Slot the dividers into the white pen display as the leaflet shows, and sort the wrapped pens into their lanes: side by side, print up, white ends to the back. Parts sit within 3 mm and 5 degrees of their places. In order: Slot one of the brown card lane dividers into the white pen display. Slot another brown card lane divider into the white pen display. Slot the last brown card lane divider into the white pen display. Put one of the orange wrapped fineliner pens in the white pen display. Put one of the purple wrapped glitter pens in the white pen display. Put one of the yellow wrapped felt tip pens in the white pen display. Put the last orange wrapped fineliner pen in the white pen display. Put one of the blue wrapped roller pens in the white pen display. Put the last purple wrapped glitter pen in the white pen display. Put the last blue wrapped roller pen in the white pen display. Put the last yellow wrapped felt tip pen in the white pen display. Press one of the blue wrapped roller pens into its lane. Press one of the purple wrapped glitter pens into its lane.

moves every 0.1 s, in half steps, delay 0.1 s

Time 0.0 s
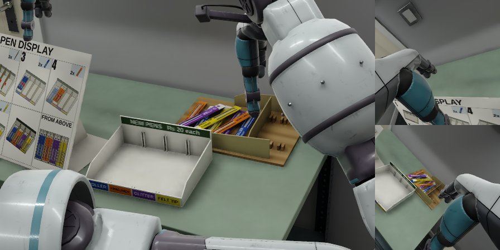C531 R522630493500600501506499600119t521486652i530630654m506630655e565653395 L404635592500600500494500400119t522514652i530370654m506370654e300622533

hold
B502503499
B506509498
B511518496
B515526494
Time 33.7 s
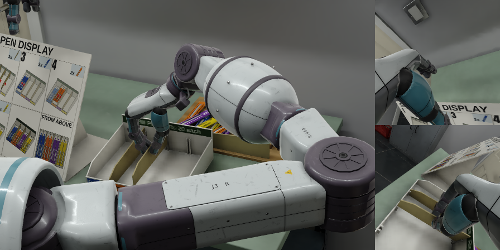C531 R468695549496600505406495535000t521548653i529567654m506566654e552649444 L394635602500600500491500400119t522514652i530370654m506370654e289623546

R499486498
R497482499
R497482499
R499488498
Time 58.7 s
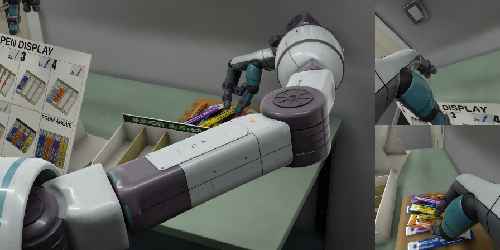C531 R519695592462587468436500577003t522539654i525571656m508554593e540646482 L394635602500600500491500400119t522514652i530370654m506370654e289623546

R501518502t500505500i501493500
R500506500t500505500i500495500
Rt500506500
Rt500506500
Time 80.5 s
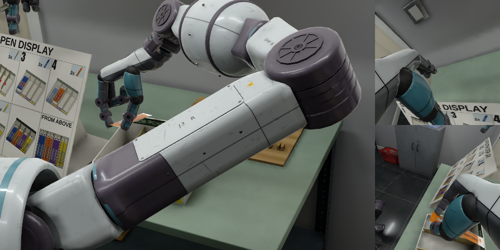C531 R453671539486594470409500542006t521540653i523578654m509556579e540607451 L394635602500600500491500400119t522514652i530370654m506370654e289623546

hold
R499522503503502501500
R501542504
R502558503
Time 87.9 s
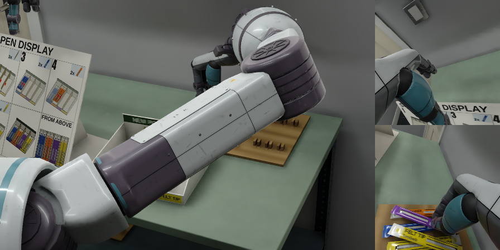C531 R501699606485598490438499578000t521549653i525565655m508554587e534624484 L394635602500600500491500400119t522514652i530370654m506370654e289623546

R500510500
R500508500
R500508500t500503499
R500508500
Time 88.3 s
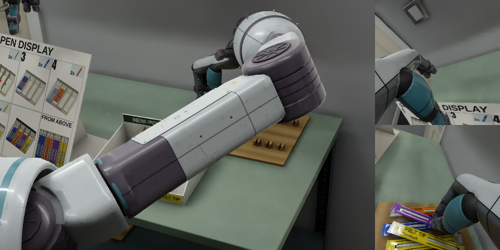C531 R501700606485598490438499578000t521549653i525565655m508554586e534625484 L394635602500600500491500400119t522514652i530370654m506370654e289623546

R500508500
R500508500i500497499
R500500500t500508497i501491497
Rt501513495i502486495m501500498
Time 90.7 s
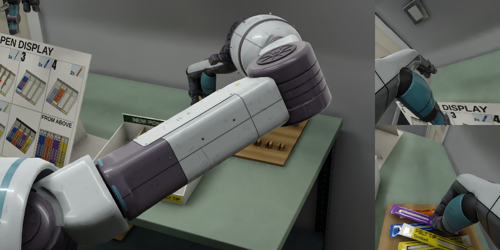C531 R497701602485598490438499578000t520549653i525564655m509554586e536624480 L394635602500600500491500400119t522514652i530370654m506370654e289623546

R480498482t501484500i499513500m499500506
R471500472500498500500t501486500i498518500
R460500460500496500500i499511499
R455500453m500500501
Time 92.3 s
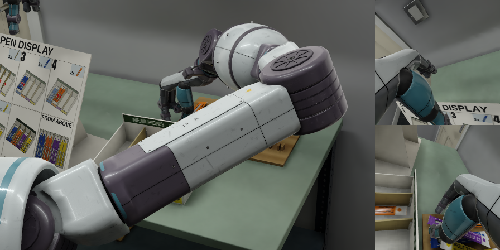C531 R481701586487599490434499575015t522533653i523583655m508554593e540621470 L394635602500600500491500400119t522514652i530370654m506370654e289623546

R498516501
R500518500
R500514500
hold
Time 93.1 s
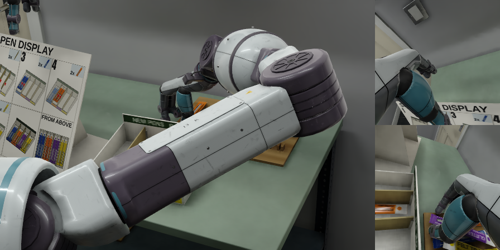C531 R481704586485598489435498576014t522534653i523582655m508554593e540623470 L394635602500600500491500400119t522514652i530370654m506370654e289623546

Ri500496500
Rt499504500i500495500
Rt499504500i500495500
Rt500501500i500499500
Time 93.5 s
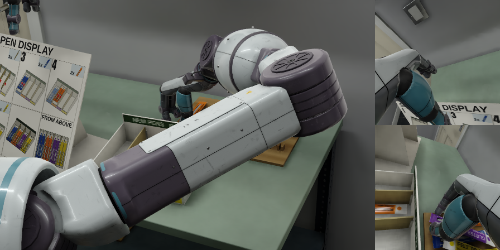C531 R481704586485598489435498576008t521538653i523578655m508554593e540623470 L394635602500600500491500400119t522514652i530370654m506370654e289623546

Rt501506498i501494498m500500498
Rt502511496i502490496m500499496
Rt502513496i502487496
Rt502514496m500500496
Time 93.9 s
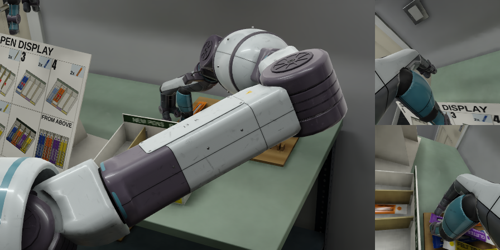C531 R481704586485598489435498576006t522539653i524577654m508554590e540623470 L394635602500600500491500400119t522514652i530370654m506370654e289623546

Rm500500496
Rm500500496
Rm500500496
hold
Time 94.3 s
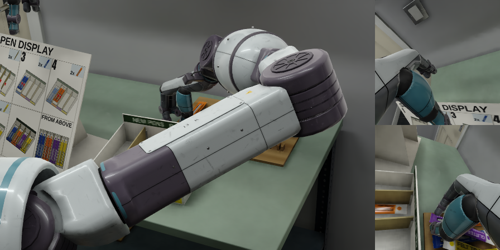C531 R481704586485598489435498576006t522539653i524577654m508554585e540623470 L394635602500600500491500400119t522514652i530370654m506370654e289623546

Rm500500496
R500484500
R500460500m500500496
R500434500e495470489
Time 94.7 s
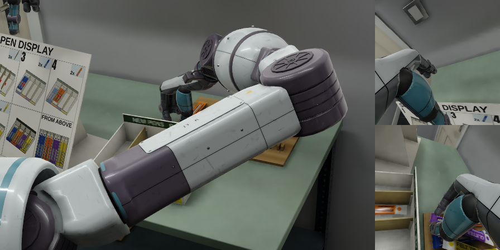C531 R481701586485598490435498576006t522539653i524577654m509554581e540622470 L394635602500600499491499400119t522514652i530370654m506370654e289623546

R500420500m500501498
R499410498
R497410492497498499500
R493414476495494503500
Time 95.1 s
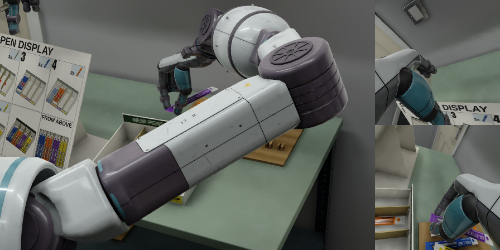C531 R481684585485598489434498575006t522539653i524577654m509555579e539615467 L394635602500600500491499400119t522514652i530370654m506370654e289623546

R488422457492490506500
R482444432490484510500
R475466415488480511500
R473488404484476511500
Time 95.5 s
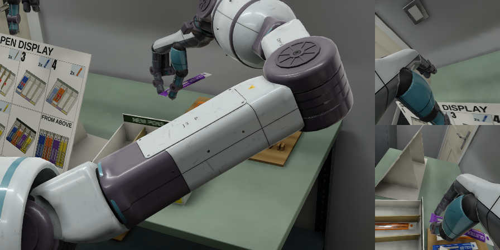C531 R478672575482597483428499570006t522539653i524577654m509555579e541614462 L394635602500600500491499400119t522514652i530370654m506370654e289622546

R471496401482476512500
R471502401482474512500
R470502399481474511500
R469500402481476511500
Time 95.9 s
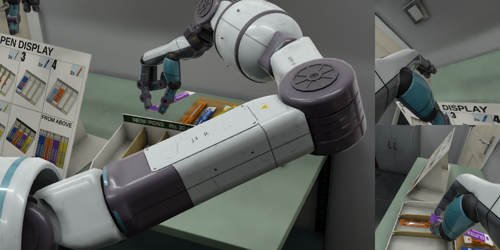C531 R471671552479593468416500555006t522539653i524577654m509555579e545621452 L394635602500600499491499400119t522514652i530370654m506370654e289623546

R471500408481478508500
R476502427484482509500
R485502450489486505500
R492502474492492503500
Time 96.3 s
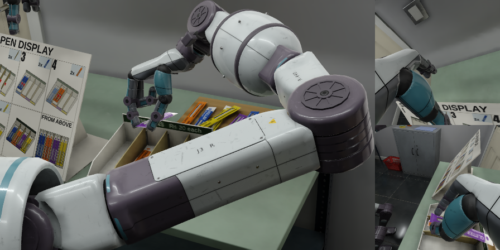C531 R467671536480588457410501544006t522539653i524577654m509555579e547625448 L394635602500600500491500400119t522514652i530370654m506370654e289623546

R496500488
hold
hold
R501522502
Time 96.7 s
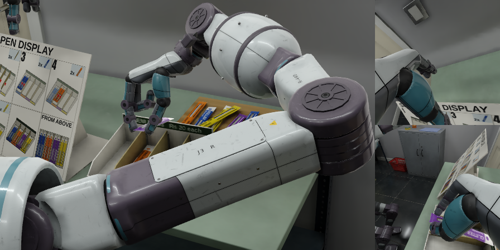C531 R467671534480587455410501543006t522539653i524577654m509555579e547625448 L394635602500600500491500400119t522514652i530370654m506370654e289622546

R501544504501500502500
R503560505
R502564503503500501500
R501564502
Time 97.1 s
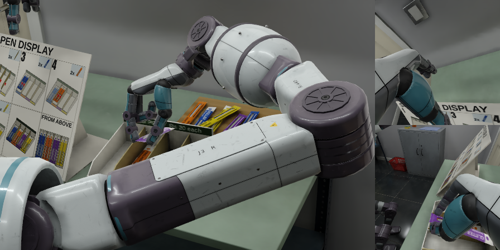C531 R467681535480587456410500543006t522539653i524577654m509555579e548628449 L394635602500600500491500400119t522514652i530370654m506370654e289622546

R500562500
R500552500
R500542500
R500528500
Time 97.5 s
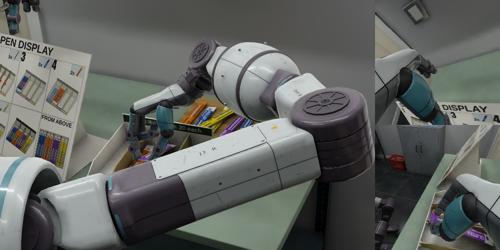C531 R467692535480588456410500543006t522539653i524577654m509555579e548630450 L394635602500600500491500400119t522514652i530370654m506370654e289622546

R499520498
R499510498
R500504500
hold
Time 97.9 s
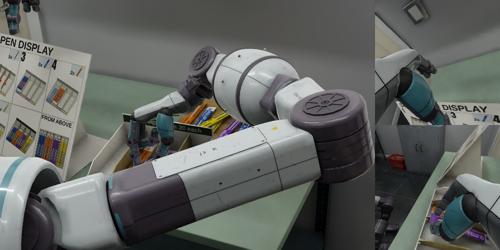C531 R467695535480588456410500543006t522539653i524577654m509555579e548631450 L394635602500600500491500400119t522514652i530370654m506370654e289622546

hold
Rt502510498i501491498m500501500
Rt501503499i501497499m500501500
Rt500499500i500500499m500499500
Ri500501500m500499500
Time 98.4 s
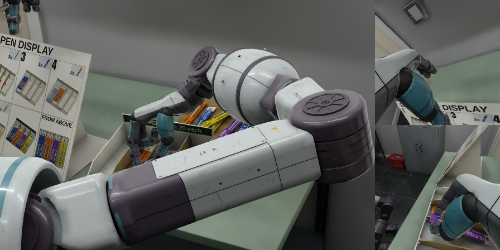C531 R467695535480588456410500543008t522539653i524578655m509556579e548631450 L394635602500600500491500400119t522514652i530370654m506370654e289622546

Rt500499500
Ri500501500
Rt500497500i500502500
hold
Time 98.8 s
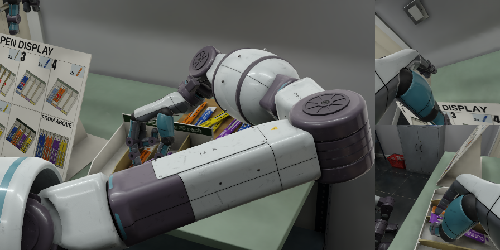C531 R467695535480588457410500543010t522537653i523579655m509555579e548631450 L394635602500600500491500400119t522514652i530370654m506370654e289622546

Rm500500501
Ri500501500m500499507
Rt500499500i500502500m500500507
Rm500501507
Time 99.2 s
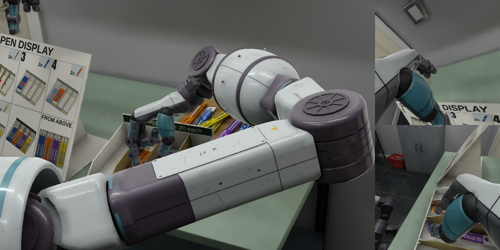C531 R467695535480588457410500543012t522535653i523581655m509554583e548631450 L394635602500600500491500400119t522514652i530370654m506370654e289622546

Rm500500506
Rm500500507
Rm500499504
R500496500i499500500m500500503
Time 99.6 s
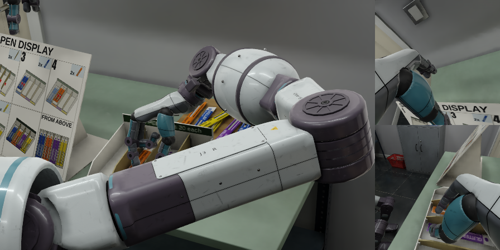C531 R467695535480588457410500543014t522534653i523583655m509554591e548631450 L394635602500600500491500400119t522514652i530370654m506370654e289622546

R500476500
R498450504505500497500
R491430518516496481500t500499500
R483424531528492464500
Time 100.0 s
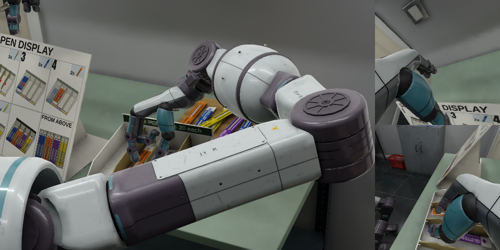C531 R467689536481589459410501543014t522534653i523583655m509554593e548628450 L394635602500600499491499400119t522514652i530370654m506370654e289623546

R478430542538492452500
R478444542541494450500
R484462533533496460500
R489476522522498472500
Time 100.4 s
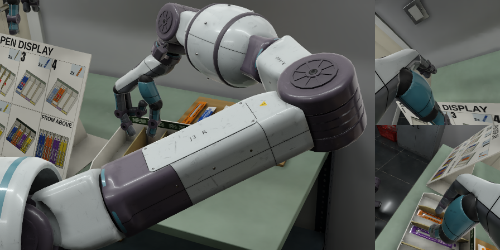C531 R464676545513598483411519541015t521533653i523583655m509554593e542612453 L393635602500600499491499400119t522514652i530370654m506370654e289622546

R495490511511498488500
hold
hold
R500500500500500500500
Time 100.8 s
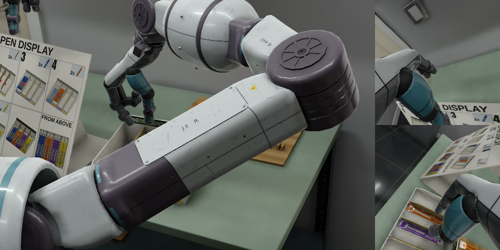C531 R463674547521597490412524542015t521533653i523583655m509554593e541609454 L394635602500600500491499400119t522514652i530370654m506370654e289623546

R502500503500502500500t500501500i500499500
R517502518501506502500t500504500i501495500
R536506538503510505500
R557510562505514507500t500504500i501495500
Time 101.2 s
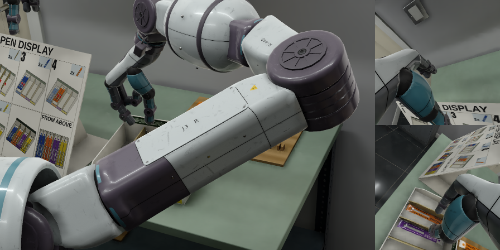C531 R465674549520597490413523544012t522535653i523581655m509554593e541610454 L394635602500600500491500400119t522514652i530370654m506370654e289622546

R572514577506518508500t500503500i500495500
R578514585507520510500t500503500
R580512588508522512500t500503500i500495500
R582512587508522509500t500503500i501495500
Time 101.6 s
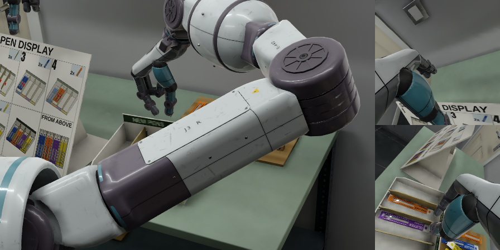C531 R479677565512599491418515555005t522539653i524575655m509554593e542613457 L394635602500600500491500400119t522514652i530370654m506370654e289622546

R582514587510522508500t500503500i501495500
R579514587510522508500t500503500i501495500
R579514587510522508500t499503500i500495500
R578520585512522506500t499503500i500495500
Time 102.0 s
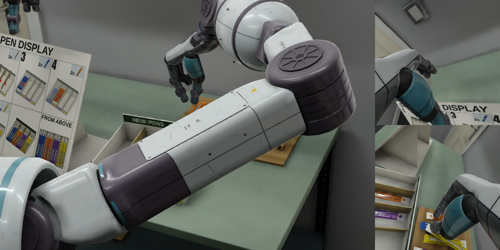C531 R495679583504600495427507568000t522543653i525569655m509554593e541616463 L394635602500600500491500400119t522514652i530370654m506370654e289622546

R573532578512520506500t499504500
R558556560511516505500t500504500
R538574542507510503500t500504500
R520572522504506499500t500504500
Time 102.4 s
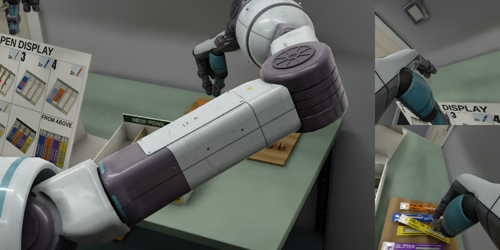C531 R508687598499600500436499577000t521547653i525565655m509554593e540621470 L394635602500600500491500400119t522514652i530370654m506370654e289622546

R507552510t500504500i500499500
R500526500t500501499i500498499
Rt501505498i501492498m500500498
R500500500t501503499i501495499m500500496
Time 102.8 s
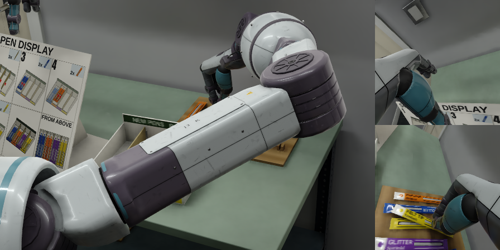C531 R509697600499600501437498578000t521548653i525565655m509554593e540624471 L394635602500600500491500400119t522514652i530370654m506370654e289622546

hold
R500502500m500500496
R499506498500498500500m500500497
R499508498501496502500i500499499m500500499
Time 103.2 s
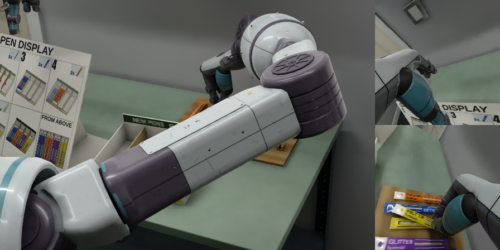C531 R509697600499600502437498578000t521547653i525563655m509554588e541624471 L394635602500600500491500400119t522514652i530370654m506370654e289622546

R499510498501494502500t500504499i500499500m500500501
R500512500i500501500m500500502
R500512500498498501500t500504499m500500502
R498510501498498501500t500503499m500500502
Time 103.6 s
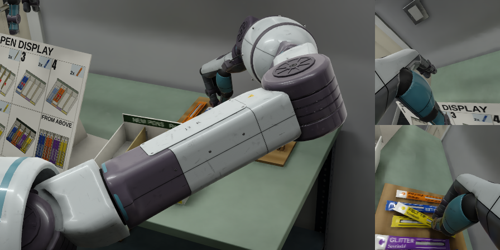C531 R509699600498600502435497576000t521547653i525563655m509554589e541626471 L394635602500600500491500400119t522514652i530370654m506370654e289622546

R498508501500498500500m500500502
R500508500
R501508497
R502508499
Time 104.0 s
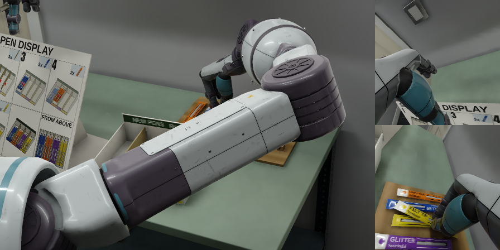C531 R509701600498600502434498575000t521547653i526563654m509554591e541626472 L394635602500600500491500400119t522514652i530370654m506370654e289622546

R500508500
R500508500t501508498i501495498m500500499
R500500500m500500498
Rt501509498m500500497
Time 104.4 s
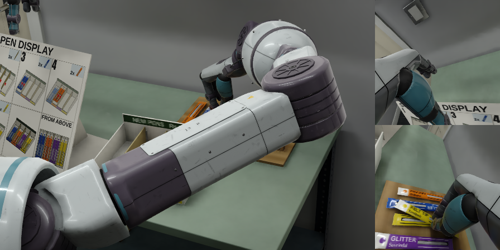C531 R509701600498600502434497575000t521546654i526562654m509554590e541626472 L394635602500600500491500400119t522514652i530370654m506370654e289622546

Rm500500497
Ri500496499m500500499
Ri500495499m500500499
hold
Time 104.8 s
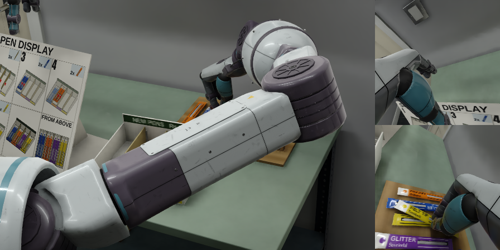C531 R509701600498600502434497575000t521547654i526562654m509554587e541626472 L394635602500600500491500400119t522514652i530370654m506370654e289622546

hold
Rm500500499
R500504500
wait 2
R504504509500506500500
